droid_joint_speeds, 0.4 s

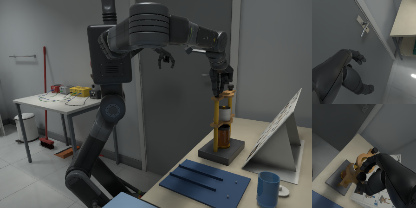R joints 114 75 -119 118 100 -46 -13, 401 -264 307, 0 0 -100, 64 77 0, 34, tips 15 22 124, 24 71 125, 6 72 125, -10 40 66, -21 39 59. L joints -20 63 44 132 66 -89 26, 324 426 344, 0 0 -100, -100 -10 0, 70, tips 15 -4 124, 24 -89 126, 6 -90 126, -10 -40 66, -22 -39 59. Torso joints 380. Base. Camera 41 -1089 503, 12 96 -27, 99 -14 -5

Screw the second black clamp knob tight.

[-0.41, -0.23, 0.44, -0.49, 0.79, -0.61, -1.56, 0.64, 0.000, 0.000, 0.000, 0.000, 0.000, 0.000, 0.000, 0.000, 0.000, 0.000, 0.000, 0.000, 0.000, 0.000, 0.000, 0.01, 0.01, 0.01, 0.00, 0.01, -0.01, 0.00, 0.27, 0.000, 0.000, 0.000, 0.000, 0.000, 0.000, 0.000, 0.000, 0.000, 0.000, 0.000, 0.000, 0.000, 0.000, 0.000, -0.004, 0.000, 0.000, 0.000]
